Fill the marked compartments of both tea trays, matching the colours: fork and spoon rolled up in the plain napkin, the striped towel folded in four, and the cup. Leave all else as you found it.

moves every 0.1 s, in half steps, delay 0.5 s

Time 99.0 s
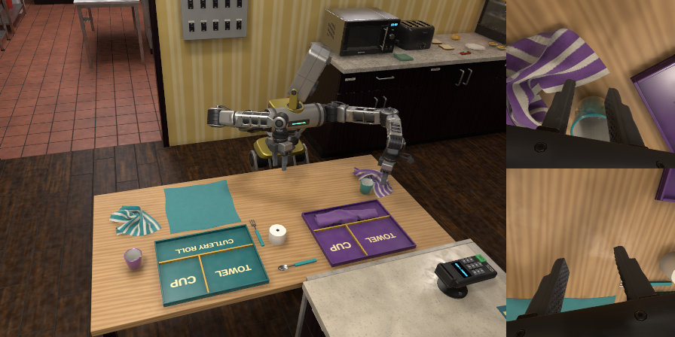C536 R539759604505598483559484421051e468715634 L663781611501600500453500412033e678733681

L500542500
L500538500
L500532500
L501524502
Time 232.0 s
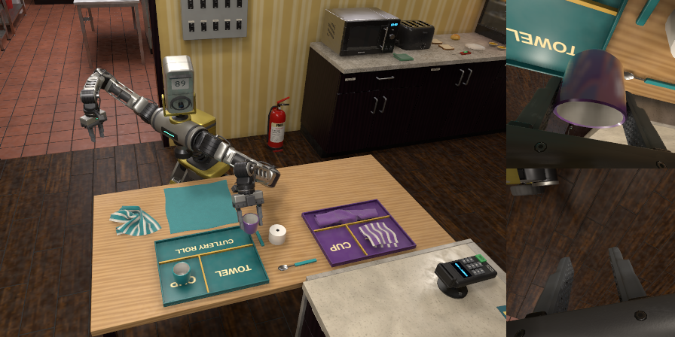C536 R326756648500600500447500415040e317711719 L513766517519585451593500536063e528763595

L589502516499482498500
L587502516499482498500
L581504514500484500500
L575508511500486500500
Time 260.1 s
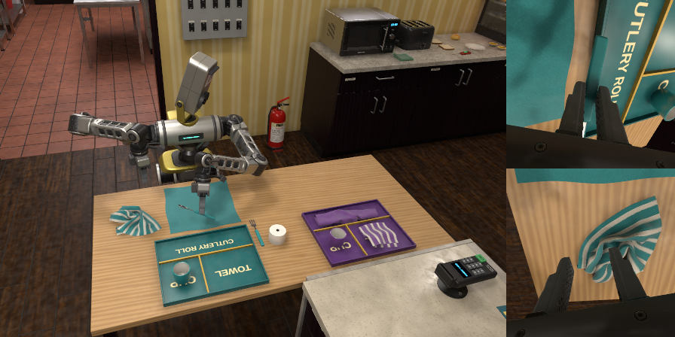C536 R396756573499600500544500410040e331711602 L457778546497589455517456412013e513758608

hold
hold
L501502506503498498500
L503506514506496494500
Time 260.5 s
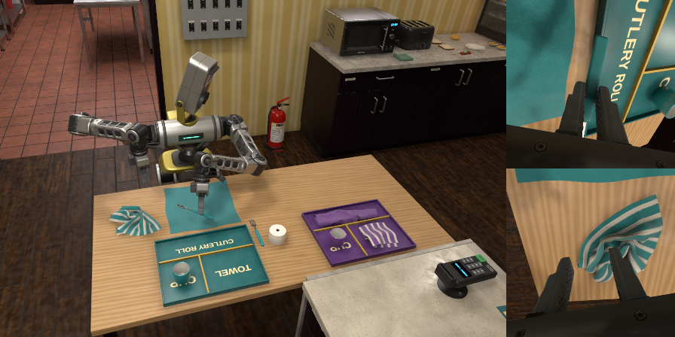C536 R395756573499600500543500410040e330711602 L456777546497589455516456412013e512758608

L507512526512494489500e499486498
L511518535517494486500e501474497
L514520541521492484500e501468497
L514522545523490480500e493470495
L512522546523488480500e490468494
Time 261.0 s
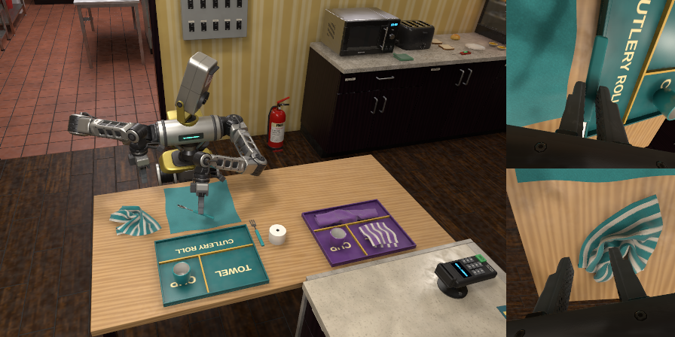C536 R395756573499600500543500410040e330711602 L457778547499590457517457411013e512758608

L512520546523488480500e490472494
Re498496501 L515520547523490480500e489474497
L512520546522490483500e489474497
L512520542521492484500e489480497
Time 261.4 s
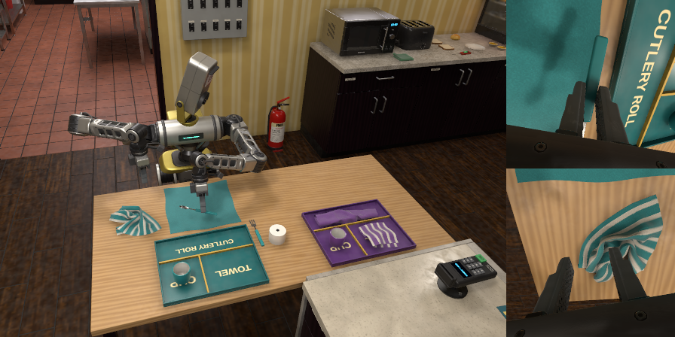C536 R395756573499600500543500410040e330712602 L459783556513595471518469407013e511752607

L511520535517492486500e489482497
L505520525511494491500e496484500
L502520515e497494499
L501522511502500499500e503498501
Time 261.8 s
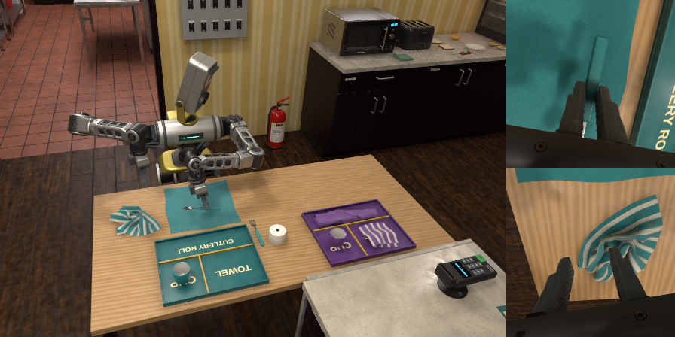C536 R395756573499600500543500410040e330711602 L462787566528595489522482404013e509746606

L502522508502500499500e503498501
L501522506e500496500
L500518504e504492503
L502512503e504488503
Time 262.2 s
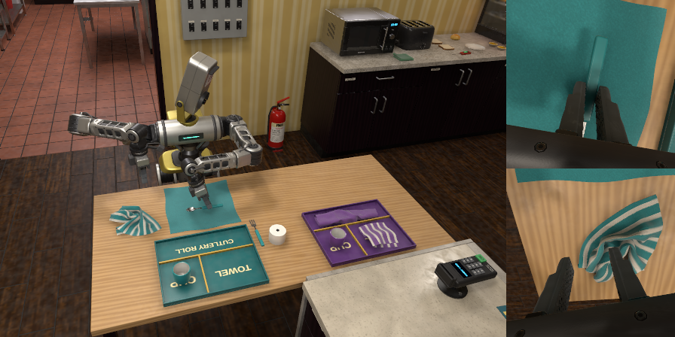C536 R395756573499600500543500410040e330712602 L463792572535594498525489404013e508743606

L501508502e504490503
hold
hold
hold
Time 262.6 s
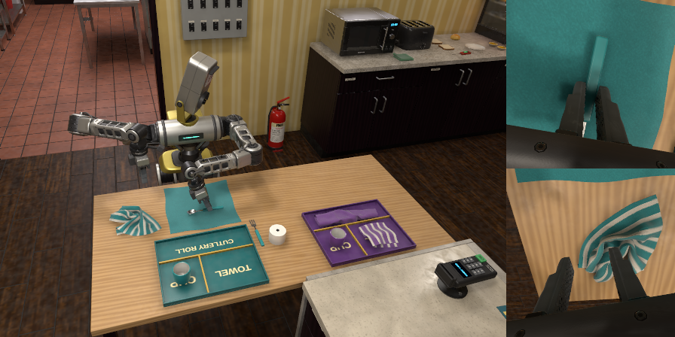C536 R395757573499600500543500410040e330711602 L464796573536593499525489404013e508742606

L500500500500500500510
L500500500500500500507
hold
hold
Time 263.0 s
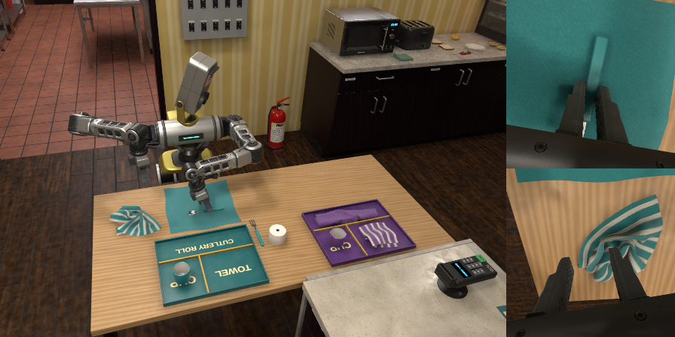C536 R395756573499600500543500410040e330711602 L464797574536593499525489404013e509741606

hold
hold
L498494501
L496488500e493482499
L491478500e489464501
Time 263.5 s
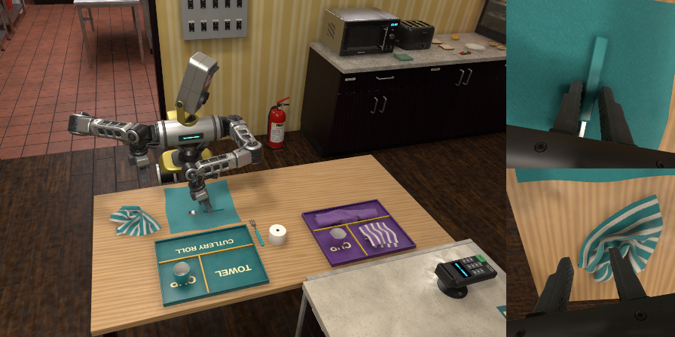C536 R395756573499600500543500410040e330711602 L464797574536593499525489404020e509741606

L488470500e486454503
L495468496500504500500e490456506
L504470491501510502500e499468507
L519474485505518504500
L531478478507524505500
L541482475507528505500
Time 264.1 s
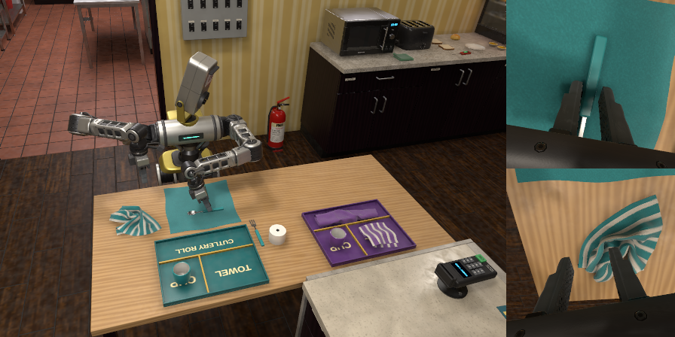C536 R395756573499600500543500410040e330711602 L462794574536593499525489404020e507735607

L543484474506532506504
L542484472506532506500
L542484472507532505500
L542484472507532505500
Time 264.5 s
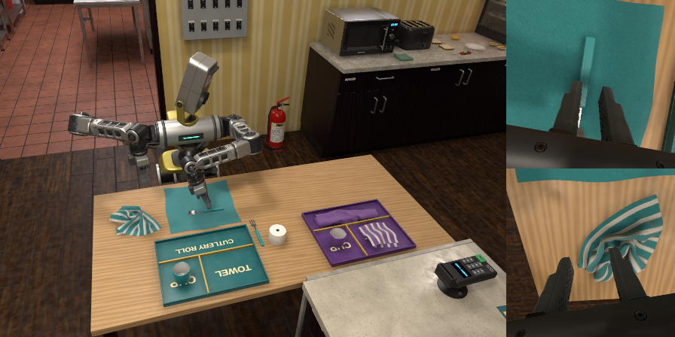C536 R395756573499600500543500410040e330711602 L465788571534594497515492402020e509730609

L543484474506532506500
L543484474506532506500
L543484474507532505500
L543484474507532505500
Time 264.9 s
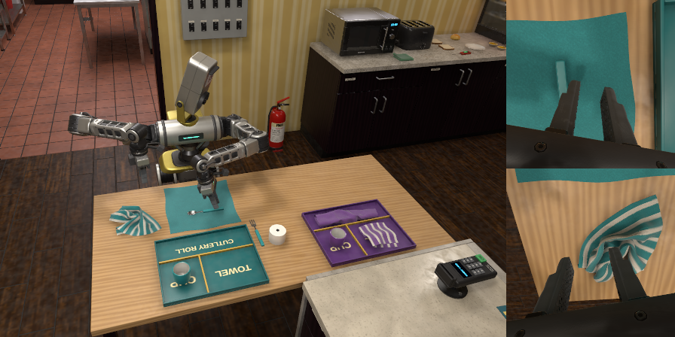C536 R396756573499600500543500410040e330711602 L474784565528596495492497400024e517730612

L543484474506532506504e515494510
L542486472506532506500
L540490473505532504500
L539498476504534503500
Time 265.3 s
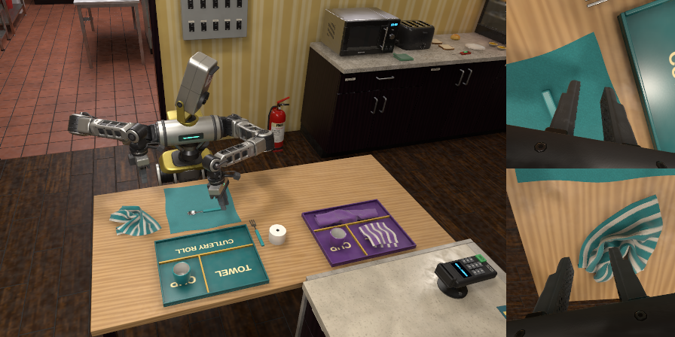C536 R395756573499600500543500410040e330711602 L483780560523597493468501405024e522731614

L537504477502534503500
L535506476500532504500
L536506475500532504500
L536506475502534503500
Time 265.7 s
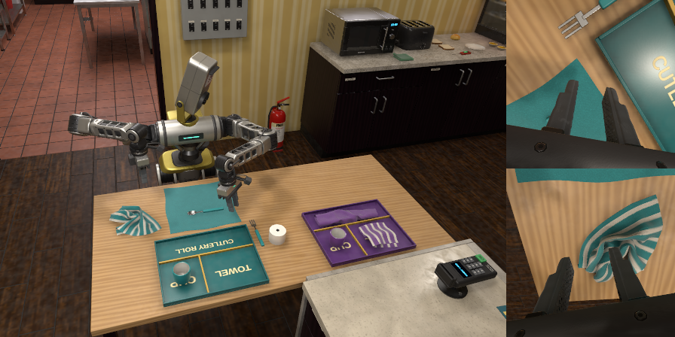C536 R395756573499600500543500410040e330711602 L493777553516598493444504417028e525730616

L535506476501534502500
L533506477501532502500
L536506478500532504500
L533508477500532504500
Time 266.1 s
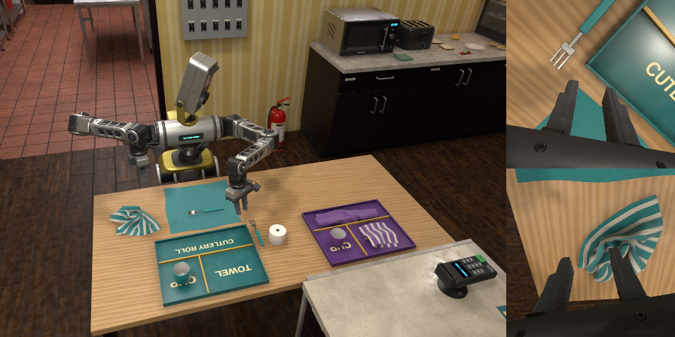C536 R395756573499600500543500410040e330711602 L500778549512599491427503431028e527733617

L531506478501530502500
L522504483501522502500
L516502491500514500500
L507502496
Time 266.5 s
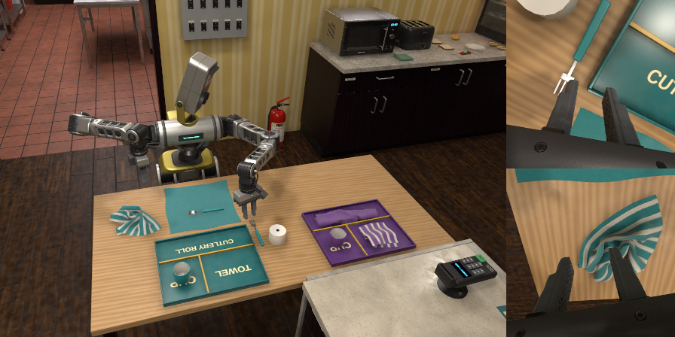C536 R395756573499600500543500410040e330711602 L508779543507599490413502452028e527735616

L502500499500502500500
hold
hold
L500508500
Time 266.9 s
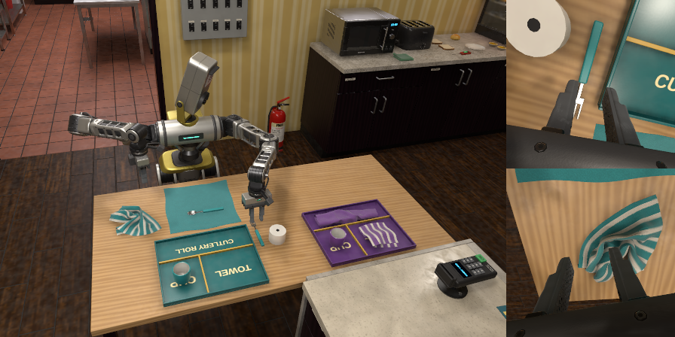C536 R395756573499600500543500410040e330711602 L515780539503599490405500470028e525736615

L502516499
L503530498e504506503
L503540496
L503542496
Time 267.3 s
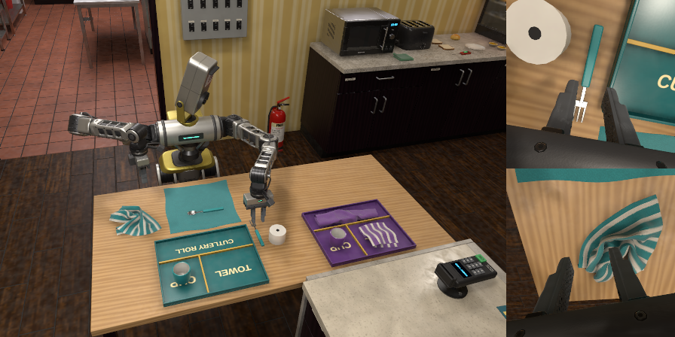C536 R395756573499600500543500410040e330711602 L515780539503599490404500471028e525737615

L503542496
L503538498
L501532497
L501526497
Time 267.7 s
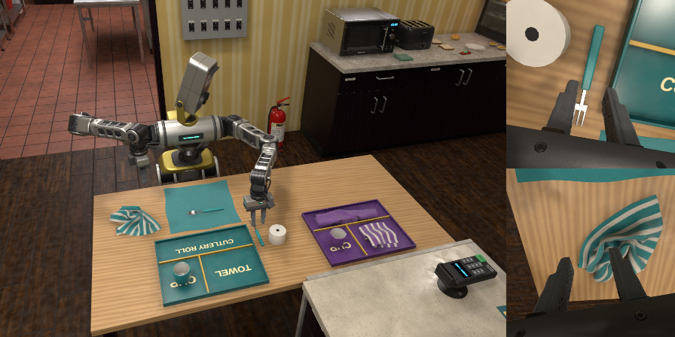C536 R395756573499600500543500410040e330711602 L515785539503599490404500471028e526738615

L501522497
L501516497
L500510500
L500504500
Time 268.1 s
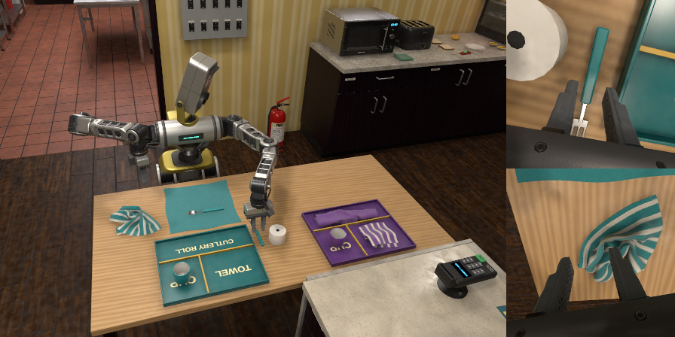C536 R395756573499600500543500410040e330711602 L516794538503599490404500471028e526743615

hold
hold
hold
L500500500500500500495
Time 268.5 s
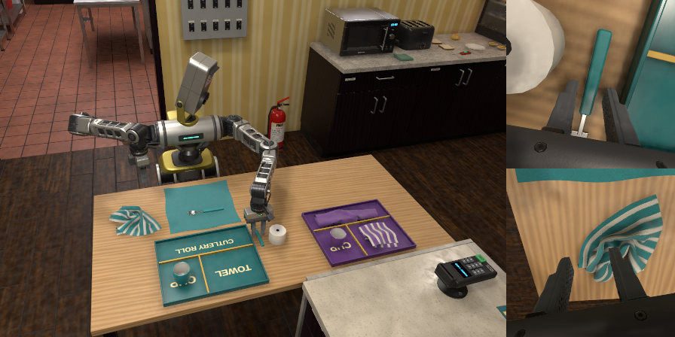C536 R395756573499600500543500410040e330711602 L516798538503599490404500471028e526745614

hold
L500500500500500500495
hold
L500500500500500500495
hold
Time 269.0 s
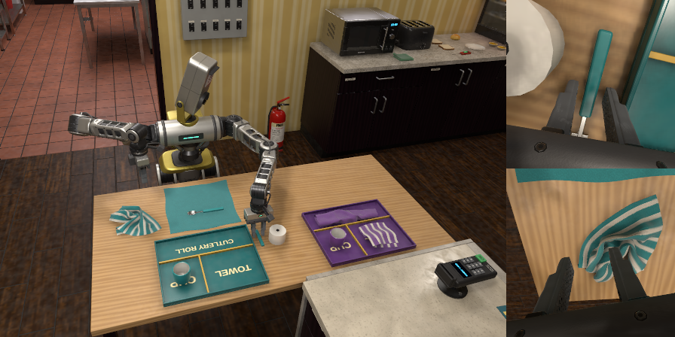C536 R395756573499600500543500410040e330711602 L516798538503599490404500471024e526745614

L500500500500500500496
hold
L500500500500500500496
L500500500500500500504
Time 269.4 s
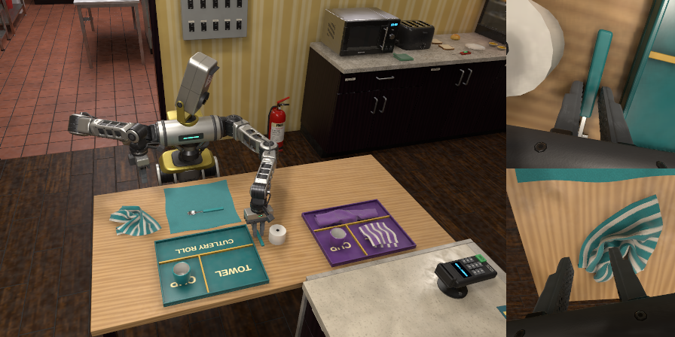C536 R395756573499600500543500410040e330711602 L516799538503599490404500471013e526745614

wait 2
L500492500
L500482500
L499468503
L497458504
L492452507500496500500
L485452511500490500500
L475454516500480500500e502472503
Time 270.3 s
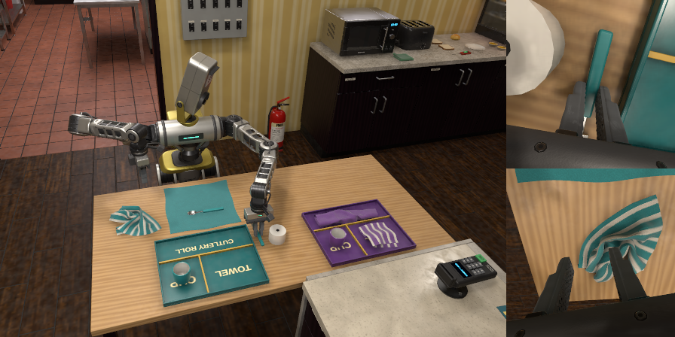C536 R395756573499600500543500410040e330711602 L516797538503599490404500471013e526744614

L463458521500474500500e502468508
L457464522500470500500
L457472522500468500500
L458482519501468502500
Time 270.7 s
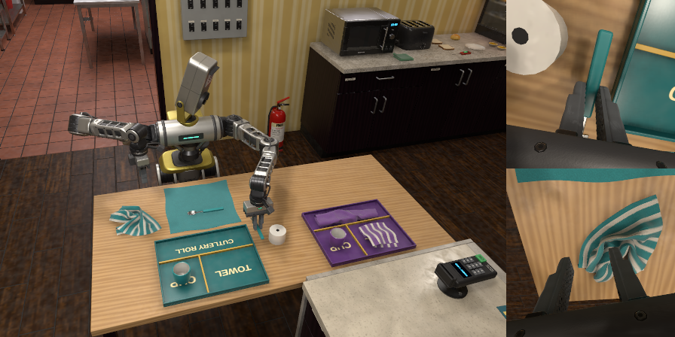C536 R395756573499600500543500410040e330711602 L514787539504599490405500468013e526740615

L459492516501468502500
L459498516500468500500
L459500516500468500500
L459502516500468500500
